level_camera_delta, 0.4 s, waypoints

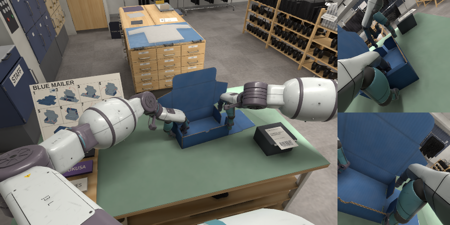R 236 632 727, -2 99 11, -20 -11 97, 63, tips 22 2 154, 22 115 155, 9 56 79. L 14 686 680, 7 99 10, -93 10 -36, 21, tips 22 -41 151, 30 -82 153, 5 -83 153. Base. Camera 1535, -2 64 77, 100 3 0

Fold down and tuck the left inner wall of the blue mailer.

R501506500498500499484t500503500i500495501m500499501 L500498500506500485479t501491498i499507499m501506500 B500500500
